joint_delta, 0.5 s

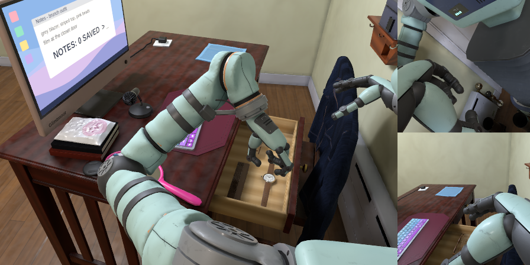R joints 77 34 -30 131 71 -114 147, 501 26 392, 24 77 -59, 97 -22 9, 81, tips 13 -10 103, 18 89 104, 3 90 105. L joints 62 53 -17 116 -105 128 88, 388 156 289, -10 -6 -99, 56 82 -11, 18, tips 14 -18 90, 14 -61 92, 5 -37 63. Torso joints 139. Camera -53 237 718, 78 10 -62, 13 -99 1

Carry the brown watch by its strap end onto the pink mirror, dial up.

L392450465480316303585501t500501501i500500500m500500500
